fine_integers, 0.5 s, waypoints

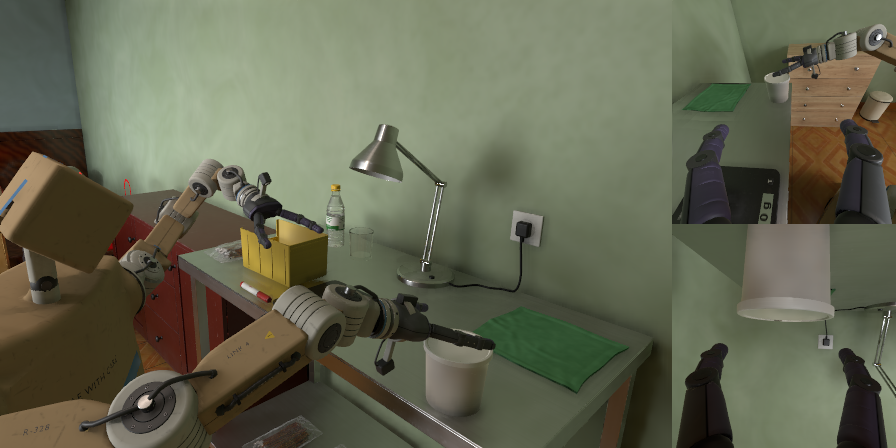R 692 77 155, 77 56 -32, -59 81 0, 126, tips 0 -74 146, 0 74 147. L 388 322 225, 71 -60 -36, -64 -76 0, 126, tips 0 75 146, 0 -74 147. Camera 544 -652 535, -6 96 -28, 100 7 1
69221,7695,15543,-5898,18268,4267,12610,0,-7443,14610,0,7366,14673,38761,32159,22498,21696,-7933,14935,12610,0,7457,14601,0,-7408,14653

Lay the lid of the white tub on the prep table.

70574,8818,11138,-5903,18293,4227,12155,0,-6943,14610,0,6866,14673,38767,32146,22498,21687,-7927,14936,12610,0,7458,14601,0,-7410,14652
